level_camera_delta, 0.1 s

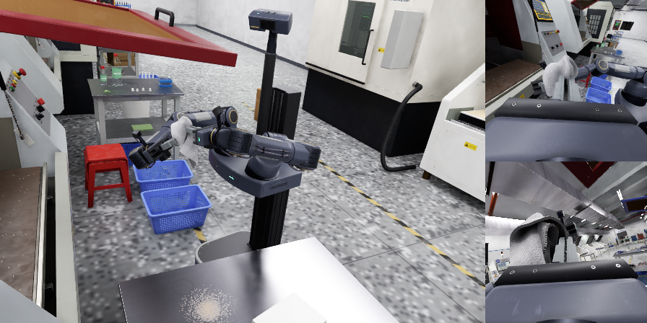R -188 488 1152, 67 -58 -47, -44 20 -88, 2. L -136 447 1165, -73 14 67, 67 0 74, 7. Camera 1686, 4 43 90, 100 -9 0

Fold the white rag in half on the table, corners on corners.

R500499501500500500498 L500500500500499500498
